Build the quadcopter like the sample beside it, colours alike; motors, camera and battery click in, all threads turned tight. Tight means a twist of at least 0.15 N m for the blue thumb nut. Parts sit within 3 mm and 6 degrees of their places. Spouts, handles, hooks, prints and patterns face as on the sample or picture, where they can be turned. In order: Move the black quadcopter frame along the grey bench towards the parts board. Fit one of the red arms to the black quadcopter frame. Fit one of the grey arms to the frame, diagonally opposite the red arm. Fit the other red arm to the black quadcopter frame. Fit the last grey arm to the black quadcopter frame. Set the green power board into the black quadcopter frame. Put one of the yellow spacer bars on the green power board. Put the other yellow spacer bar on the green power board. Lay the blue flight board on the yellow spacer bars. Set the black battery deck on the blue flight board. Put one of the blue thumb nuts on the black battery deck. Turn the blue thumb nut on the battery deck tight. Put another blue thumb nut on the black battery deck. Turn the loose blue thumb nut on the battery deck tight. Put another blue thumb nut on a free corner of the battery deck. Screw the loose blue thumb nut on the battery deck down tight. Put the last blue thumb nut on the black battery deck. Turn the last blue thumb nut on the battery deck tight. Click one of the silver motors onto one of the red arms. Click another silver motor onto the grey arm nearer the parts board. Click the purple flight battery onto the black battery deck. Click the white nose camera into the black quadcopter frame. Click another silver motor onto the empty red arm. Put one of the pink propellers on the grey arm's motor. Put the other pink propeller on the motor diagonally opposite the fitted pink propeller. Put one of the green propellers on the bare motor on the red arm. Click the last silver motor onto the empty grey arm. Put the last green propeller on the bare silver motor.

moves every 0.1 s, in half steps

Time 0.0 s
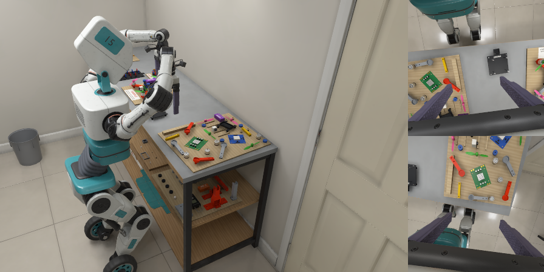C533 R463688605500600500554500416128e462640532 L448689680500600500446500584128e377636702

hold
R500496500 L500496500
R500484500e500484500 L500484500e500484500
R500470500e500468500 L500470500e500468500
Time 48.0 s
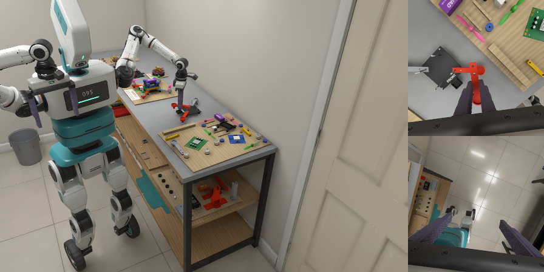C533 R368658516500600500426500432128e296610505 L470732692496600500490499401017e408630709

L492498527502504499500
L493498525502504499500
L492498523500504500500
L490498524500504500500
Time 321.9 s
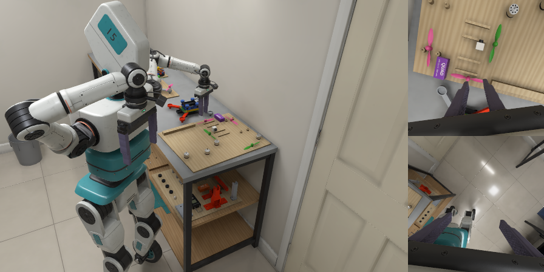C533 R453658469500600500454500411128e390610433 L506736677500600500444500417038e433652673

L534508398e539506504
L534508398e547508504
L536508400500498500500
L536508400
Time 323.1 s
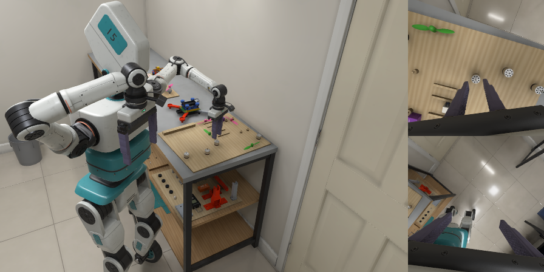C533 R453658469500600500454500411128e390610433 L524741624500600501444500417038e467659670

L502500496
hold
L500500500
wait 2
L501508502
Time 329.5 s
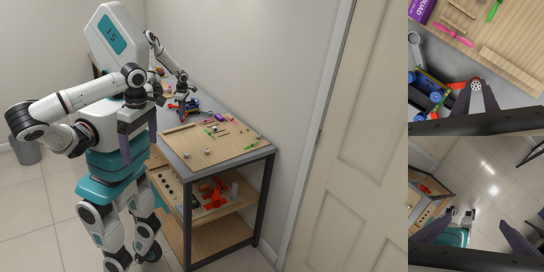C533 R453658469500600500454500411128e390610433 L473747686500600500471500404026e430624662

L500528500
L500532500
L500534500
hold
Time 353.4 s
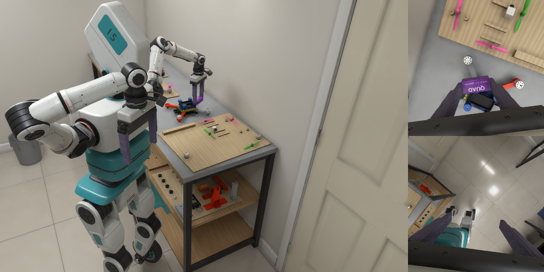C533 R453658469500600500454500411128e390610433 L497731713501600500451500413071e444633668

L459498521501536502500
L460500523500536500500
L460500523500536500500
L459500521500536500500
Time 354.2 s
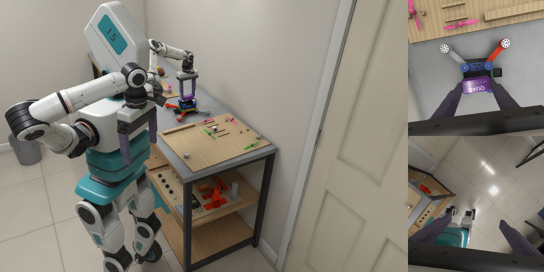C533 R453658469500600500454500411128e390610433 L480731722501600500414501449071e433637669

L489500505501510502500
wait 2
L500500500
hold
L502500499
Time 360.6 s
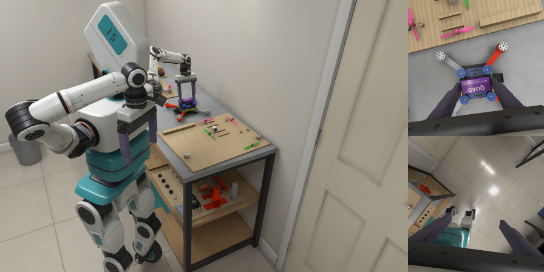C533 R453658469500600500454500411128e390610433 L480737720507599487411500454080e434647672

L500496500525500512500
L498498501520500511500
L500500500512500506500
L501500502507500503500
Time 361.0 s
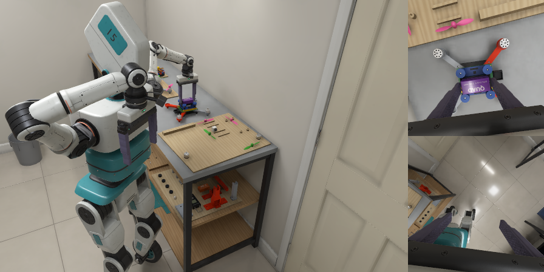C533 R453658469500600500454500411128e390610433 L480737720500600500411500454080e433639669

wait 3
L500500500500500500460
L500500500500500500460
L500500500500500500460
hold
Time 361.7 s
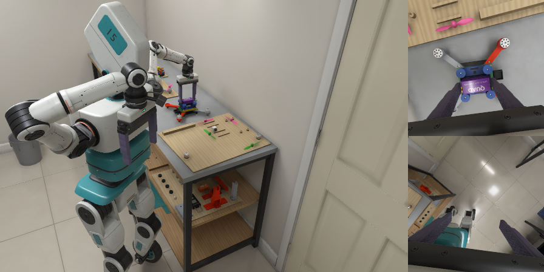C533 R453658469500600500454500411128e390610433 L480737720500600500411500454073e433639669

hold
L500500500500502500490
L500500500500502500490
L500500500500500500490
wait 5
L500506500
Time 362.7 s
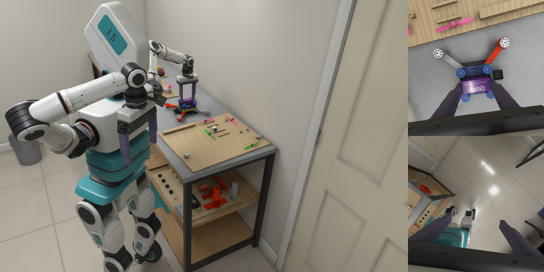C533 R453658469500600500454500411128e390610433 L480737720500600500411500455071e433639669

L500512500
L500518500
L500522500
L500526500
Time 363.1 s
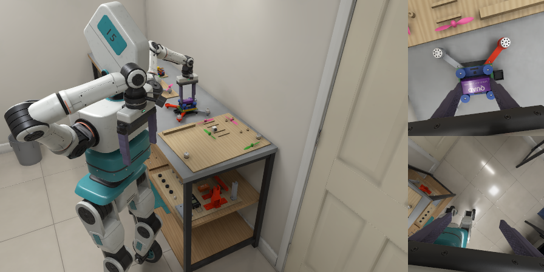C533 R453658469500600500454500411128e390610433 L480738720500600501411501454071e433639670

L500526500
L500530500
L500532500
hold
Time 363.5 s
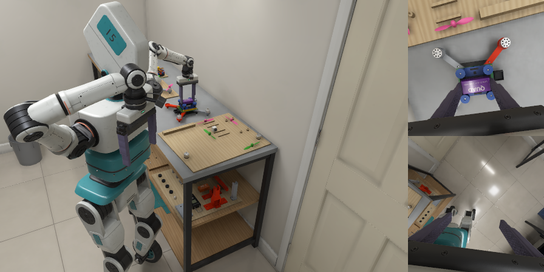C533 R453659468500600500454500411128e390610433 L480738720500600500411500454071e434640670

hold
L500526500
L500518500
L500510500
L500502500
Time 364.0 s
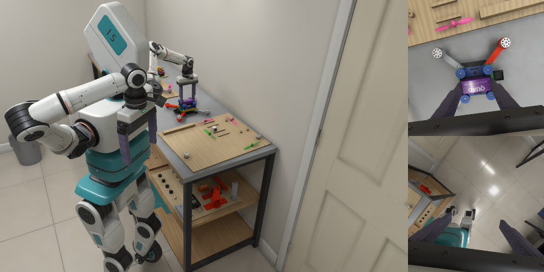C533 R453658469500600500454500411128e390610433 L480738720500600500411500454071e434640670

L500500500
L500496500
hold
hold
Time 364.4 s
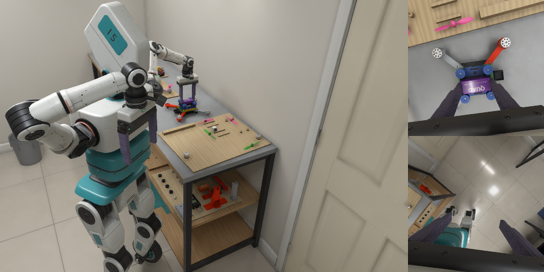C533 R453658469500600500454500411128e390610433 L480738720500600500411500455071e433639669

L498496501500500500500
hold
L499498498
L499500498
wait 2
L500500500500500500510
L500500500500500500509
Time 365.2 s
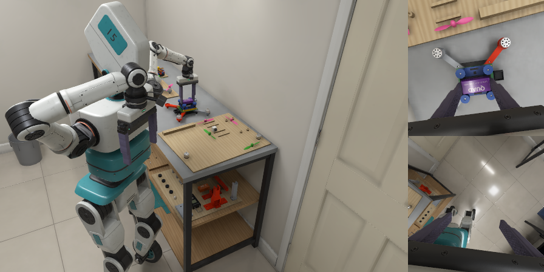C533 R453658469500600500454500411128e390610433 L480738720500600500411500455071e434639670

hold
hold
hold
hold
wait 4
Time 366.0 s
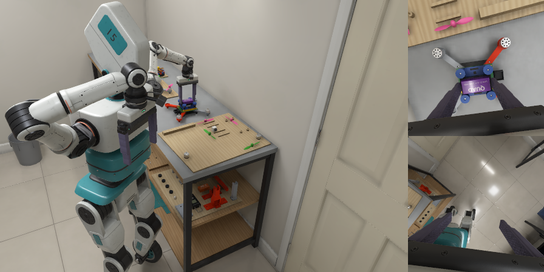C533 R453658469500600500454500411128e390610433 L480738720500600500411500455080e434639670

L500496500
L500488500
L500480500
L500478500
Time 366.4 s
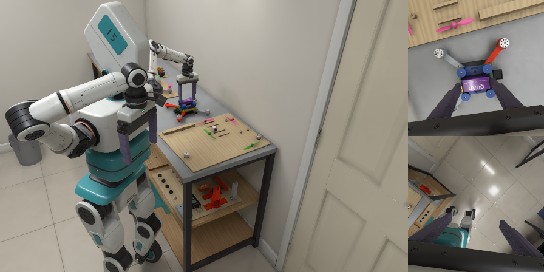C533 R453658469500600500454500411128e390610433 L480735720500600500411500455080e433638669

L500482500
L502488499
L502492499
hold
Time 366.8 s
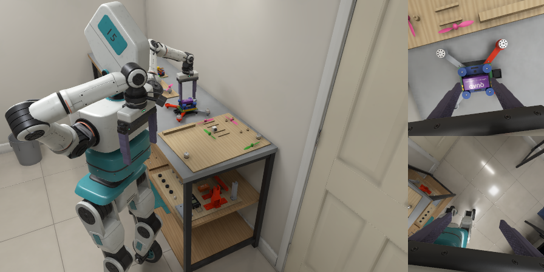C533 R453658469500600500454500411128e390610433 L480732720500600500411500455080e433637669

hold
hold
L502492496500494500460
L506486491500486500460
L511486485500476500460
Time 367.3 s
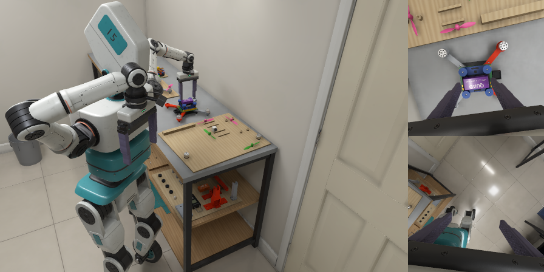C533 R453658469500600500454500411128e390610433 L480731719500600500413500450072e433635668

L515492480500468500466
L516498477500462500500
L517502476500462500500
L519502475500462500500
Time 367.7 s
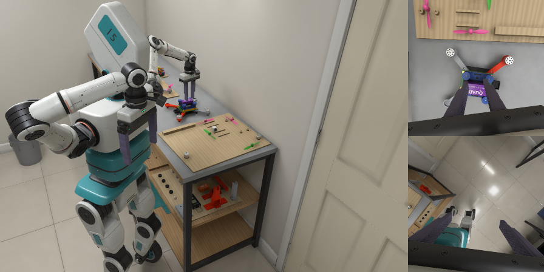C533 R453658469500600500454500411128e390610433 L484730715500600500429500429038e435631666

L516504474500462500500e508490497
L517504476499462498500e508490497
L517504476499462498500e513486494
L516504474500462500500e515486494
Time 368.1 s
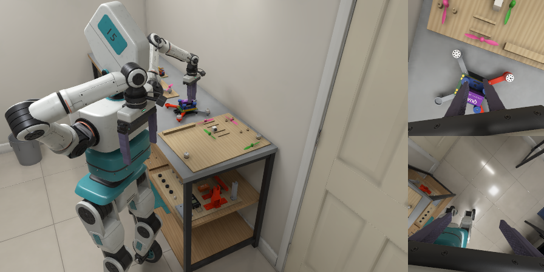C533 R453658469500600500454500411128e390610433 L487731709500600500453500412038e437628665

L517504476500462500500e515486494
L517504476500462500500
L516504474498462501500
L517504476500462500500
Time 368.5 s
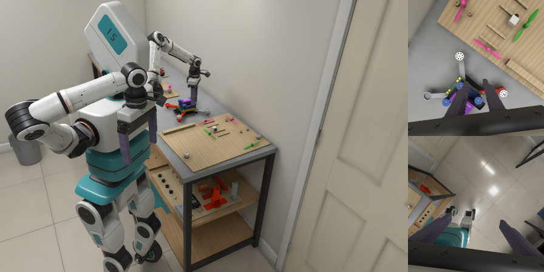C533 R453658469500600500454500411128e390610433 L491732704500600500476500403038e441625664

L517506476499462498500
L517506476499462498500
L517506476500462500500
L517506476500462500500
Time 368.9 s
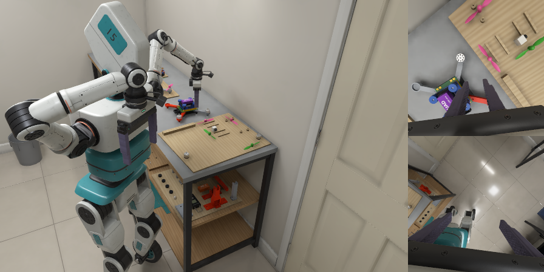C533 R453658469500600500454500411128e390610433 L494733699500600500505500400038e446622662

L518506473500462500500
L517506476500462500500
L517506476500462500500
L517506476500462500500
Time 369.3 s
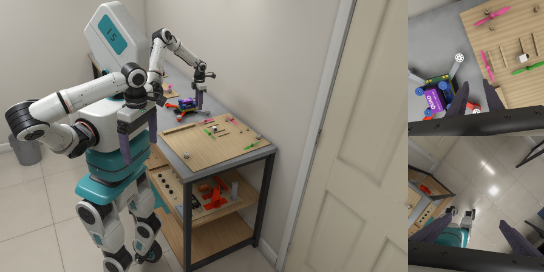C533 R453658469500600500454500411128e390610433 L498734694500600500534500406038e451619660

L519506475500462500500
L516506474500462500500
L517506476499464498500
L517506476499464498500
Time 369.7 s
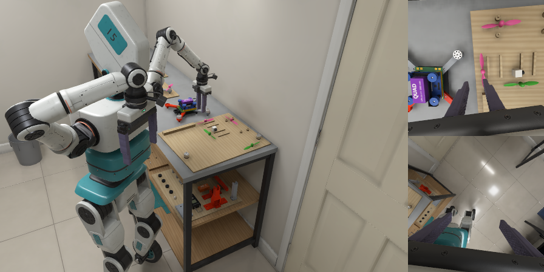C533 R453658469500600500454500411128e390610433 L502736687500600500562500422038e457617657

L517506476500462500500
L517506476500462500500
L517506476500462500500
L517506476500462500500
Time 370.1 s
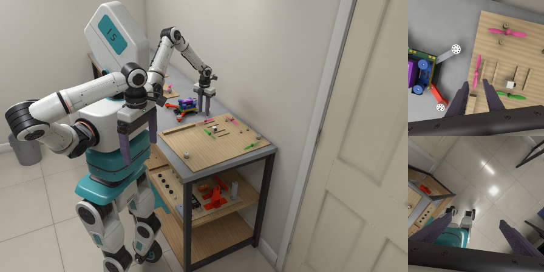C533 R453658469500600500454500411128e390610433 L506737682500600500582500443038e463615654

L517506476500462500500
L516506474500462500500
L517506476499462498500
L517506476499462498500
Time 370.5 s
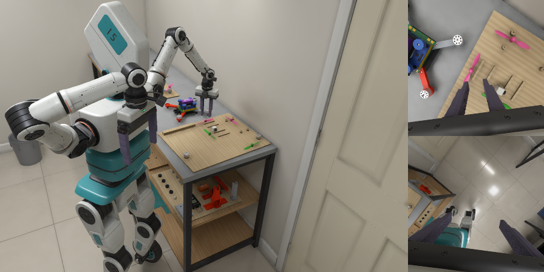C533 R453658469500600500454500411128e390610433 L510738677500600500594500465038e469614650

L517506476500462500500
L517506476500462500500
L517506476500462500500
L517504476500464500500
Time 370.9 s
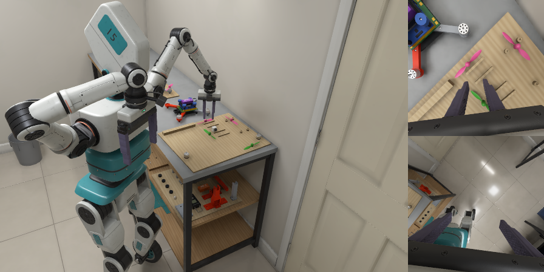C533 R453658469500600500454500411128e390610433 L514740671500600500600500498038e475613646

L517504476500464500500
L516506474500462500500
L516508474500462500500
L517506476499462498500
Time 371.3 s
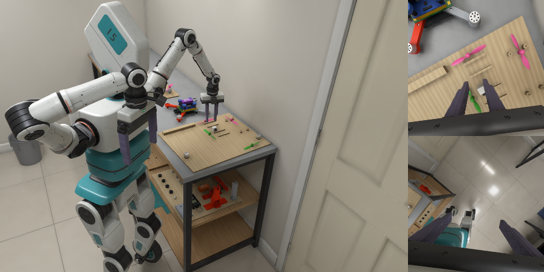C533 R453658469500600500454500411128e390610433 L518741666500600500597500526038e481613641

L518504478499462498500
L517506476498464501500
L514506478498468501500
L511504485500478500500
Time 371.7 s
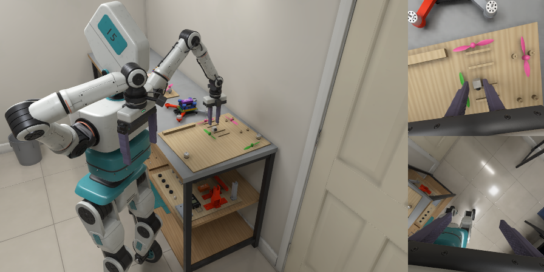C533 R453658469500600500454500411128e390610433 L521742661500600500586500551038e487613636

L506502491500486500500
L502500496
hold
hold
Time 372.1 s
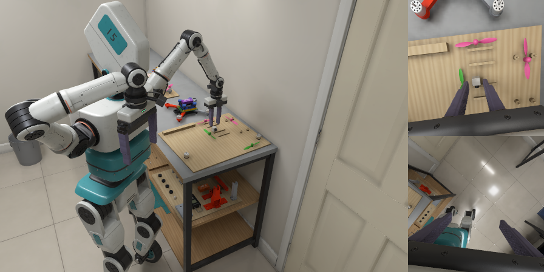C533 R453658469500600500454500411128e390610433 L522742660500600500583500556038e488613635

L500506500
L500514500
L500526500
L502532499
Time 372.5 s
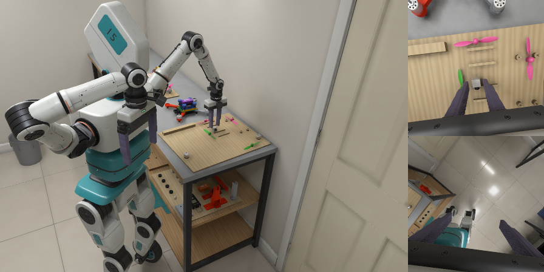C533 R453658469500600500454500411128e390610433 L522746660500600500583501556038e489615636

L502528499
L500520500
L500512500
L500506500
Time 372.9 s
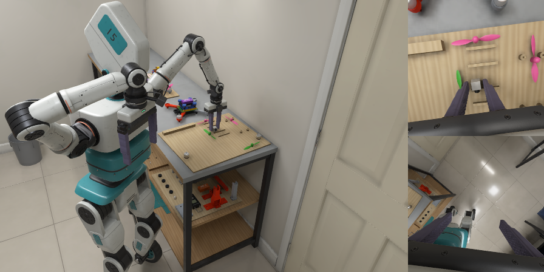C533 R453658469500600500454500411128e390610433 L522750660500600500583500556038e491618637

L501502502
hold
hold
hold
L500500500500500500462
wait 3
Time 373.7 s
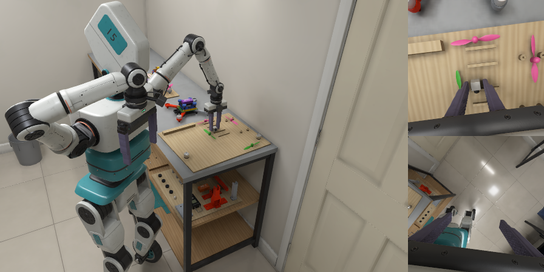C533 R453658469500600500454500411128e390610433 L522751660500600500583500556038e491619637

hold
hold
hold
hold
L498490501
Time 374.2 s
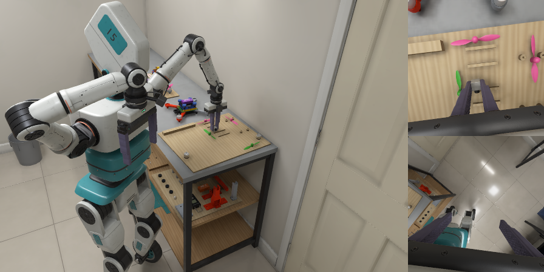C533 R453658469500600500454500411128e390610433 L522750660500600500583500556023e491619637

L497478502500502500500
L485464510500512500500
L472456522500522500500
L461464532500530500500
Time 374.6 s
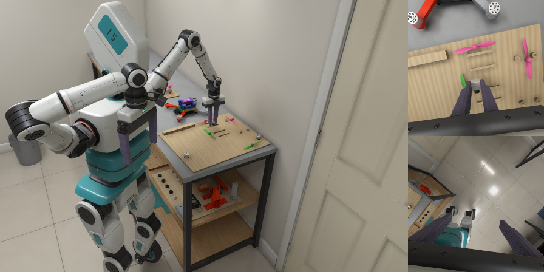C533 R453658469500600500454500411128e390610433 L519743662500600500587500549023e486613638

L455478536500534500500
L453488537500536500500e448492534
L454490539500536500500
L452488540501536502500
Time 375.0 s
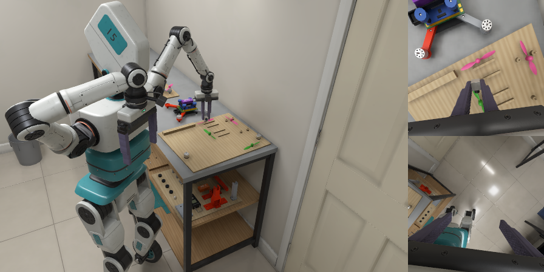C533 R453658469500600500454500411128e390610433 L509740670501600499597500524023e474611644

L452488540501538502500
L453488537500538500500
L454488539500536500500
L452488540501536502500
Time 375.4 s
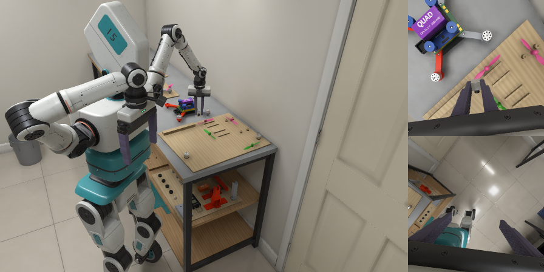C533 R453658469500600500454500411128e390610433 L498737680500600499600500492023e463610649

L452488540501538502500
L454486539502538499500
L454486539502536499500
L453488537500536500500
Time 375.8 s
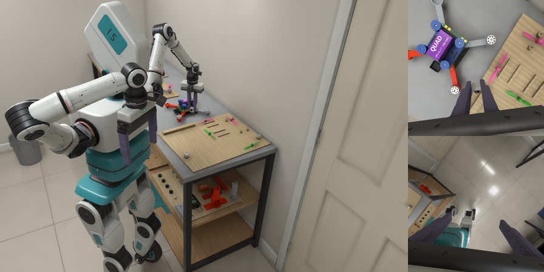C533 R453658469500600500454500411128e390610433 L487734688501600500594499465023e452611653

L453488537501536502500
L452488540501536502500
L452488540500538500500
L454490539500538500500
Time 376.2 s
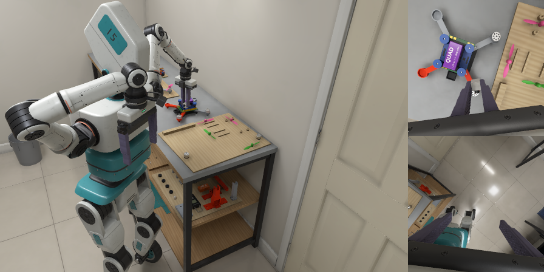C533 R453658469500600500454500411128e390610433 L478732696501600500582499443023e441613655

L454494539501536502500
L453506537501536502500
L454518539500536500500
L457534537500536500500
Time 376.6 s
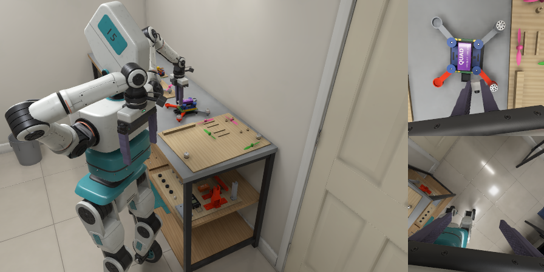C533 R453658469500600500454500411128e390610433 L468733704500600500563500423023e432618658

L461542532500532500500
L471538525501524502500
L480528516501516502500
L488516511500510500500
